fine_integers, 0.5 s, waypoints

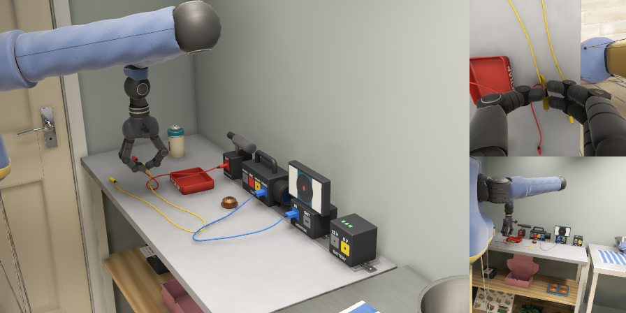R 549 -202 88, 0 1 -100, -94 35 0, 2, tips 0 -15 158, 15 6 160, -15 11 160. Camera -310 -1786 835, 56 74 -37, 79 -62 -3
54875,-20210,8780,-17934,25753,106,167,0,-1538,15830,1517,611,16004,-1517,1147,15981

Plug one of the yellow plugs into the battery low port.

53718,-33468,8791,-13761,28270,6,0,0,-1180,15686,1517,398,15875,-1517,901,15876
